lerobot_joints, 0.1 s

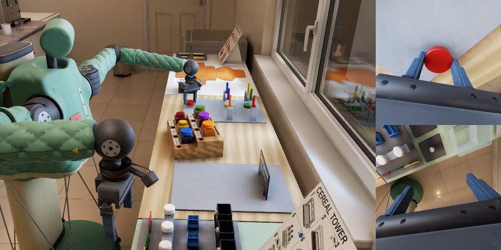R joints 13 110 -6 105 111 -93 12, 564 -685 293, 0 0 -100, 0 -100 0, 110. L joints 94 101 -98 113 88 -87 -38, 504 707 36, 0 0 -100, -78 -63 0, 52. Torso joints 494. Base. Camera 825 -1337 860, -14 89 -43, 99 17 2
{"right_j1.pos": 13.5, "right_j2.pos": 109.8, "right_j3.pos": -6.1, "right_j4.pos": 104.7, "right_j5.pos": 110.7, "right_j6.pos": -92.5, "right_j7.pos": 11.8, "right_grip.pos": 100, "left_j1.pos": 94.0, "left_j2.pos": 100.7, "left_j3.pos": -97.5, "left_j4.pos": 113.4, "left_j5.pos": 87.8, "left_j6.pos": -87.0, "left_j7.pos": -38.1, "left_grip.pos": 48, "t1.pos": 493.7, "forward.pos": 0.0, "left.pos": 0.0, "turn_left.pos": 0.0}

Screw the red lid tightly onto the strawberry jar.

{"right_j1.pos": 13.5, "right_j2.pos": 109.8, "right_j3.pos": -6.1, "right_j4.pos": 104.7, "right_j5.pos": 110.7, "right_j6.pos": -92.5, "right_j7.pos": 11.8, "right_grip.pos": 100, "left_j1.pos": 94.8, "left_j2.pos": 100.4, "left_j3.pos": -93.9, "left_j4.pos": 115.5, "left_j5.pos": 89.5, "left_j6.pos": -91.1, "left_j7.pos": -34.4, "left_grip.pos": 38, "t1.pos": 493.7, "forward.pos": 0.0, "left.pos": 0.0, "turn_left.pos": 0.0}
